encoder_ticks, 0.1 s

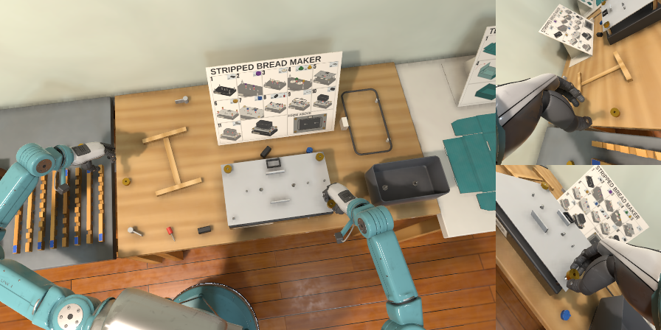R joints 95 67 -75 100 92 -62 -6, 562 -307 122, 0 0 -100, 79 61 0, 17, tips 14 28 124, 24 61 125, 6 60 125. L joints 96 85 -74 104 102 -64 -16, 499 403 143, 0 0 -100, -83 56 0, 34, tips 16 -22 125, 24 -71 126, 6 -71 125. Torso joints 211. Base. Camera 268 -124 1195, 31 8 -95, 26 -97 0
3127,2809,1196,3185,3094,1347,1983,17,14,28,124,24,61,125,6,60,125,3143,3012,1204,3230,3208,1323,1860,34,16,-22,125,24,-71,126,6,-71,125,211,0,0,2048

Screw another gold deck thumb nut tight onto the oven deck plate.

3119,2811,1194,3186,3091,1355,1983,2,16,37,122,23,56,123,6,56,124,3142,3012,1204,3230,3208,1323,1860,34,15,-22,125,24,-71,126,7,-72,126,211,0,0,2048
